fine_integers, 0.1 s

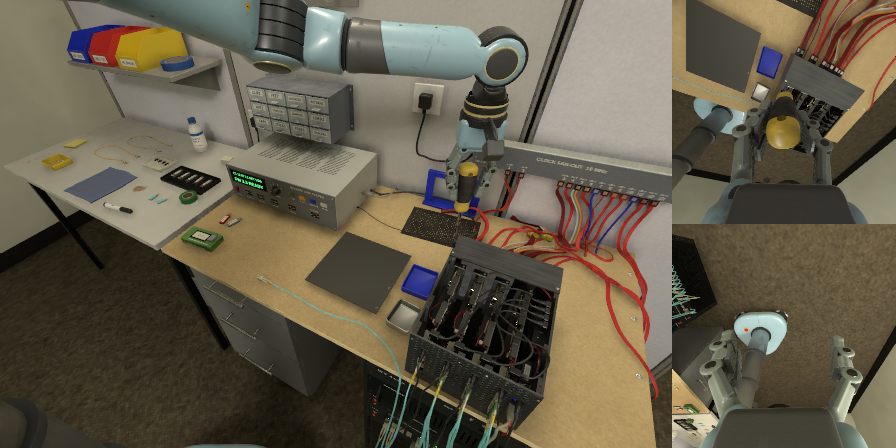R 507 -241 1056, -6 0 -100, 0 -100 0, 104. L 356 675 1056, 1 0 -100, 94 34 1, 32. Camera 423 132 1419, -42 63 -65, 86 51 -6
50659,-24076,105592,31389,-15,-866,10400,35641,67453,105624,17949,25703,38,3155

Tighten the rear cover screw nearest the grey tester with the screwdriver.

50668,-24077,105583,31390,-14,-868,10400,35950,67315,105640,10820,29452,67,0
